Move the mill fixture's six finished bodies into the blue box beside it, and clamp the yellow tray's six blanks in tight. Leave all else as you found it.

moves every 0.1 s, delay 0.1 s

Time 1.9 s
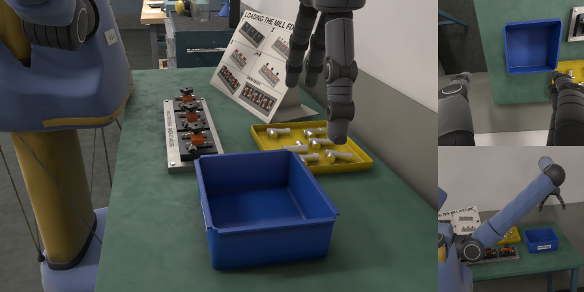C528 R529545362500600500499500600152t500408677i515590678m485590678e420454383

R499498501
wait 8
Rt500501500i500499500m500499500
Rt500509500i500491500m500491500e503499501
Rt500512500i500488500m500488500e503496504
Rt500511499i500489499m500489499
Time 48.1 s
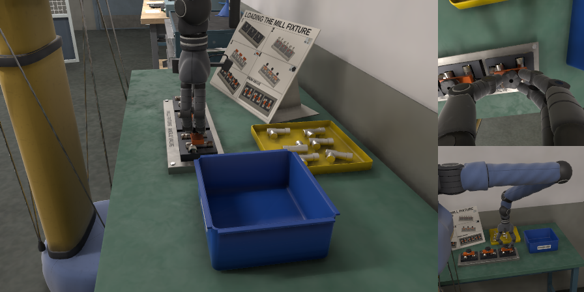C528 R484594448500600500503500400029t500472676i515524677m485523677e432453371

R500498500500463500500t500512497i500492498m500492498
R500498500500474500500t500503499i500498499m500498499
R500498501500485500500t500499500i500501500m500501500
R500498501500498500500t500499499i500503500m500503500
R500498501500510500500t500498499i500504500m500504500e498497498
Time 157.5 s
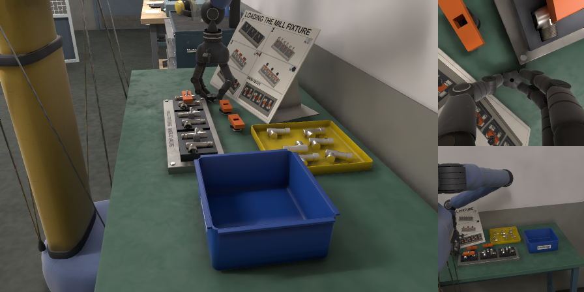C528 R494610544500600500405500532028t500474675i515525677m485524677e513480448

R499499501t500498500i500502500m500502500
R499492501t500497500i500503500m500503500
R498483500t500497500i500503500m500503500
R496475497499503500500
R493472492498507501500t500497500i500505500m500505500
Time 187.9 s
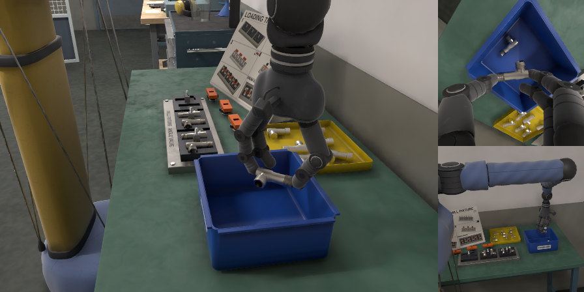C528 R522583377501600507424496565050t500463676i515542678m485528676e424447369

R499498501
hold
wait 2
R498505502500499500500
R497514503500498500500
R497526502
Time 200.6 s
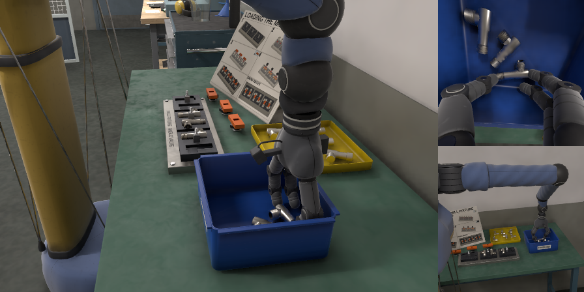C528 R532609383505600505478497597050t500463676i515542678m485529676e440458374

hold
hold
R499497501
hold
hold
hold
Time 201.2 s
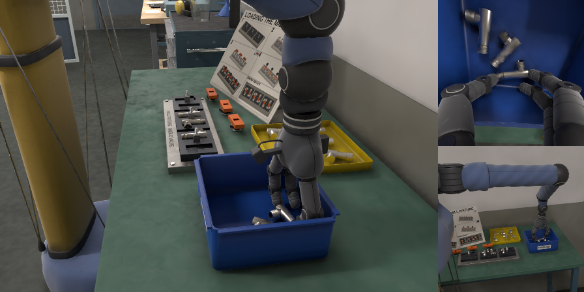C528 R532609383505600505478497597051t500462676i515542678m485529676e439458374

hold
R498501502t500504500i500492499
R498503502t500500499i500499500
Rt500499500i500502500m500502500
Rt500498500i500503500m500503500
Rt500497500i500504500m500505500
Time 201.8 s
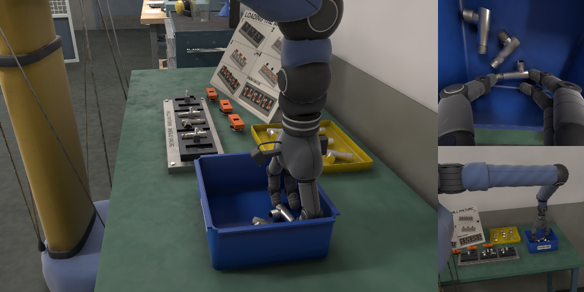C528 R532610383505600504478497597054t500460676i515544678m485530676e439458374

R499498501t500495500i500505500m500510501
R499490501t500494501i500502500m500511501
R499479501t500494501i500498500m500509501
R499465501t500498501
R498456502500501500500i500497500
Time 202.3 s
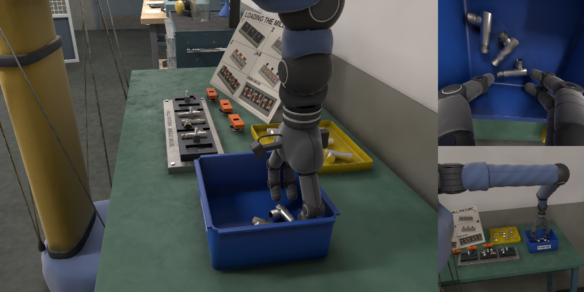C528 R532605383505600504478497597068t500454676i515546678m485542678e438457373

R494455508500505501500t500501500
R490459515500510501500
R481472527500519501500
R472484539500528501500m500501500
R467491545500533501500e483497495
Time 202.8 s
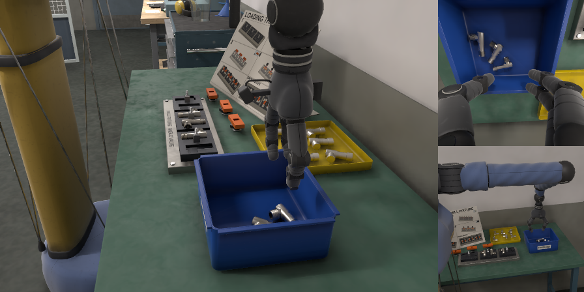C528 R526586391506600503498497600067t500454677i515544678m485543678e427451369

R467491546501533501500e485496496
R467491546501533501500
R467492546501532501500
R468497546501532500500
R468503545501533501500
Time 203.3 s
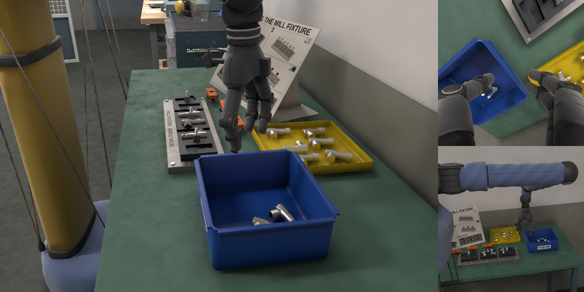C528 R509582415507600499556497583067t500454677i515544678m485544678e419450367

R468510544501533501500
R469513544501532501500
R468515544500531501500e516507503
R469515544500531500500e520507505
R471514541500530500500
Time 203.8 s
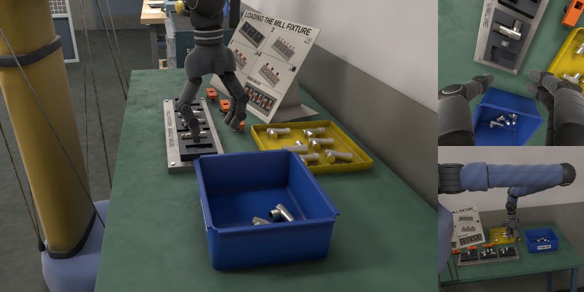C528 R493589437505600496592497538067t500454677i515544678m485544678e424454369

R473512537501527501500
R479509528501520501500
R486505518500513500500
R491503511500508500500
R495501507
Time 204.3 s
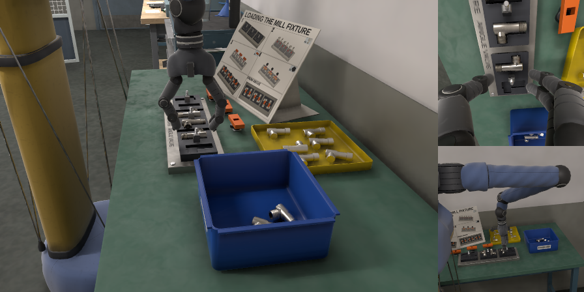C528 R483595452504600494600496501067t500454677i515544678m485544678e434458372

R498499504501502500500
hold
R499499501500500500500
hold
hold
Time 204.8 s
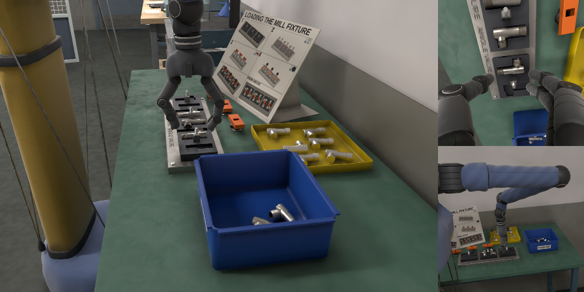C528 R482595453503600495600497498067t500454677i515544678m485544678e435459373

R499498501
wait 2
R499505500
R498511500
R498512500
R499510501
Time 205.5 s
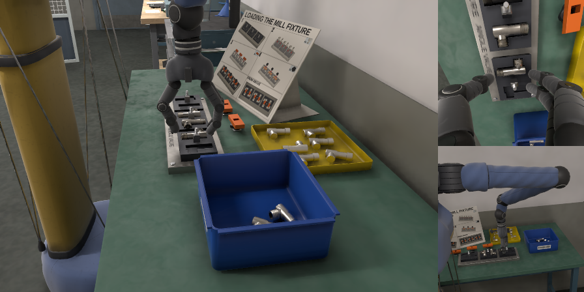C528 R482598453503600495600497498067t500454677i515544678m485544678e435460373

R499507501
R498504501t500504500i500496500m500496501e500499500
R499501502t500512500i500488500m500488501
Rt500502500i500499500m500499500
Rt500504499i500496499m500498499
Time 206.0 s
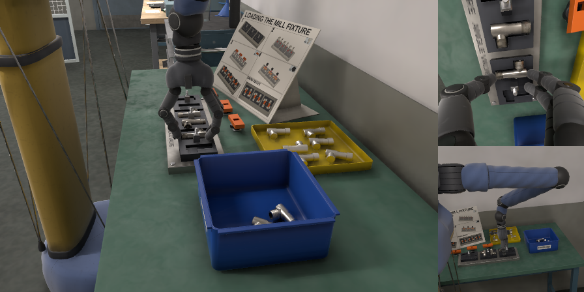C528 R482601453504600495600496498057t500459677i515541678m485537678e437461373

Rt500508498i500493499m500497499
Rt500511498i500491499m500494499
Rt500509498i500491499
Rt500511498i500488498m500495499
Ri500487498m500496499
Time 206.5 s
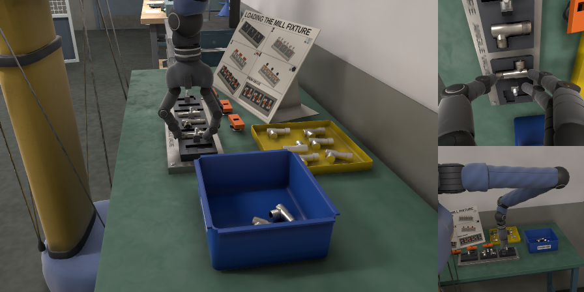C528 R482601453504600495600496498054t500461676i515541678m485533677e436461373

hold
hold
R498499500
R496499500
R496496501
R498493501
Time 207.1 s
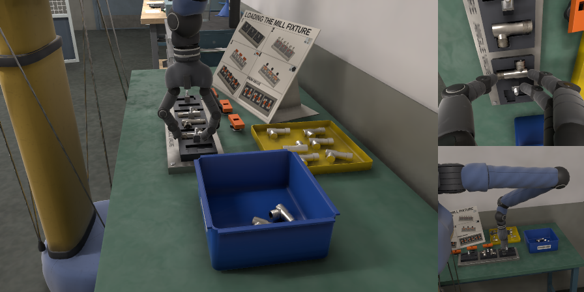C528 R481601453504600495600496498051t500462676i515542678m485530676e436461373

R499491501
R498491502
R498493505
R498496507
R498498509
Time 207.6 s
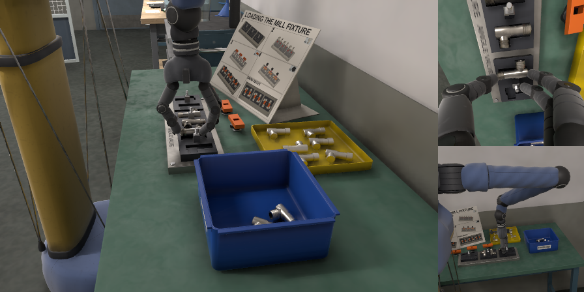C528 R481598453504600495600496498051t500462676i515542678m485530676e435460373

R498500509
R498504507
R499507503
R499507501
R499506500
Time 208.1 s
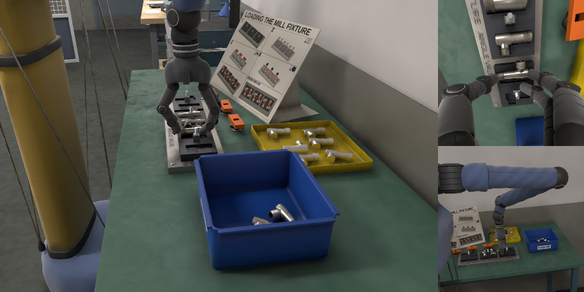C528 R480600456503600495600497498051t500462676i515542678m485530676e438462374

R499504501
R499500501
R499492501
R499482501
R499468501500498500500
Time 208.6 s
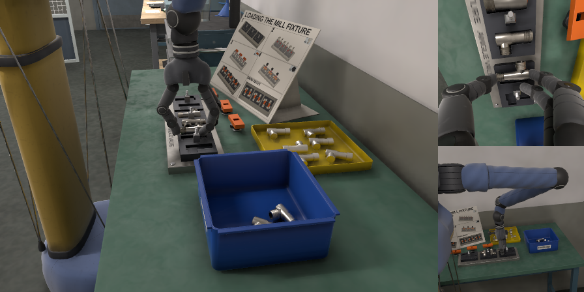C528 R480600456503600495600496498051t500462676i515542678m485530676e438462374

R500460498499494500500e486483493
R504462485499485500500e474480489
R509470470500477500500
R511483458500472501500
R513493452500470500500
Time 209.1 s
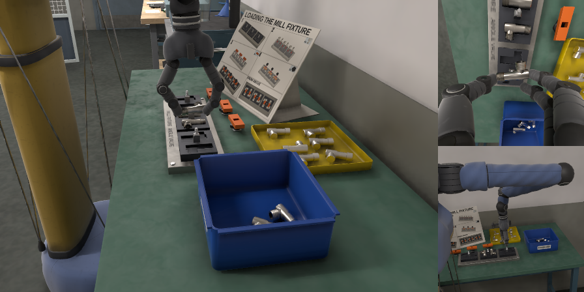C528 R483583447505600496597496523051t500462676i515542678m485530676e427454370

R515498450500470500500
R515498449499469500500
R515498449499468499500
R516498448500468499500
R515498446500468499500
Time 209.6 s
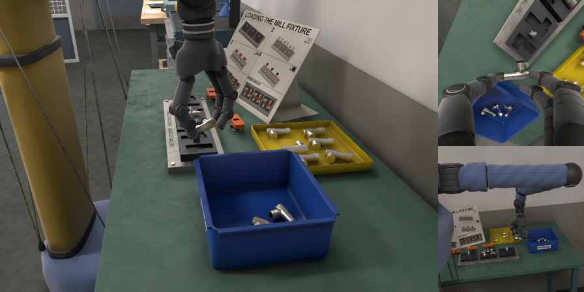C528 R491583420506600499569497572051t500462676i515542678m485530676e408450366

R515498446499467499500
R515498448499468499500
R515497451499470499500
R512497461499476499500
R507498473499483499500
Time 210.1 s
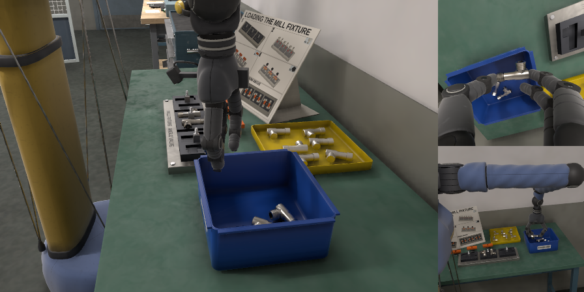C528 R499582392505600503519496598051t500462676i515542678m485530676e400449365

R504498485499489499500
R502498492499494500500
R501498497
hold
hold
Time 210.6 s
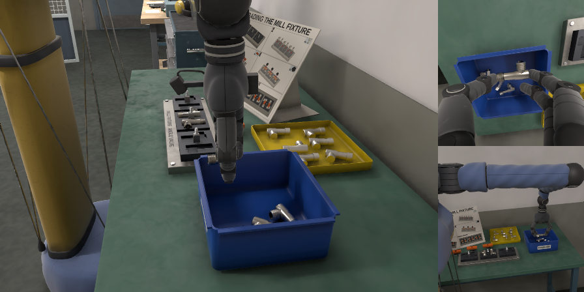C528 R501583385505600503505497600051t500462676i515542678m485530676e401449365

hold
hold
R497505502
R496515502
R496526501
R498533501
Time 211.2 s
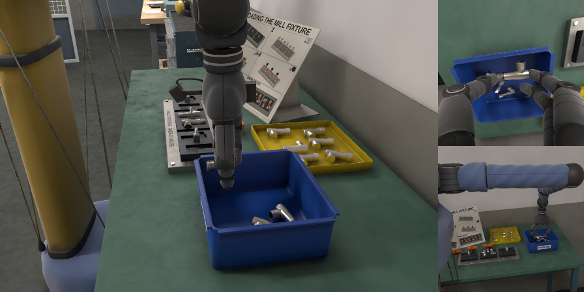C528 R501587386505600503505497600051t500462676i515542678m485530676e402449365

R498537502
R499535502e520506502
R499528501500501499500
R500519501
R497512501
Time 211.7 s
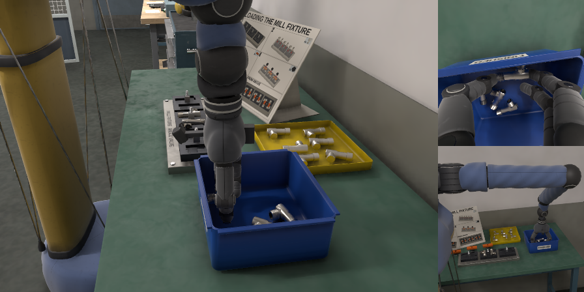C528 R501605385505600503506497600051t500462676i515542678m485530676e410453366

R498506501
R499504501
R499503502
hold
hold
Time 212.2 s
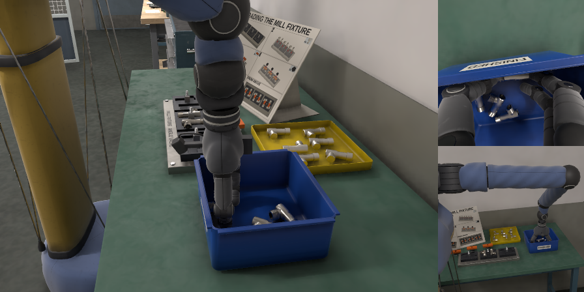C528 R500609386505600503506497600051t500462676i515542678m485530676e412454366

hold
R499498501t500504499i500492499
Rt500499500i500499500
Rt500499500i500501500m500502500
Rt500498500i500503500m500503500
Rt500497500i500504500m500505500
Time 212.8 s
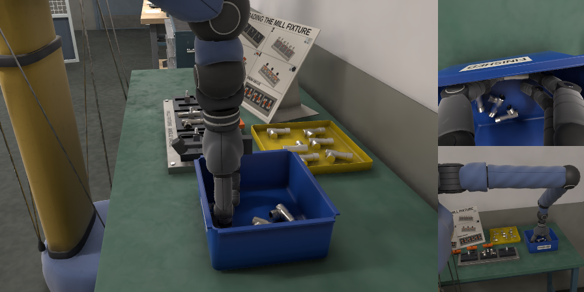C528 R501610386506600503506497600054t500460676i515544678m485531676e413454366

R499496501t500494500i500505500m500510501
R499488501i500502500m500510501
R499477501i500499500m500508501
R499464501i500496500m500504501
R499454503i500497500
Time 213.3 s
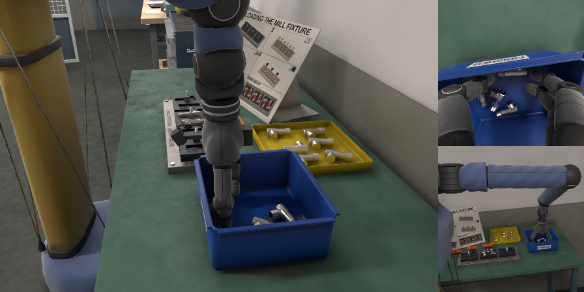C528 R500603386506600503506497600067t500455676i515547678m485542677e410453366

R496454511500504500500
R494459523501509501500m500501500
R491471538500516501500
R489481549500521501500
R487487556500524501500
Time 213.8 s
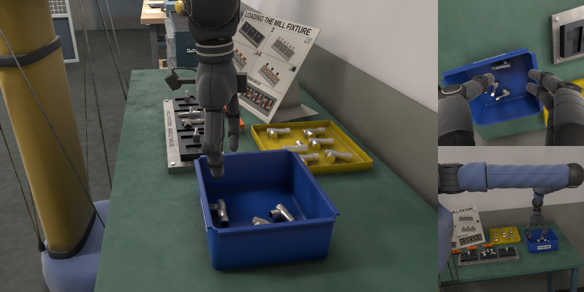C528 R498584397507600502523497597067t500454676i515545678m485544678e400449365

R486489557501524501500
R485493557501524501500
R484497557501524501500
R486498558500524500500e528503503
R486498557500524500500e533502505
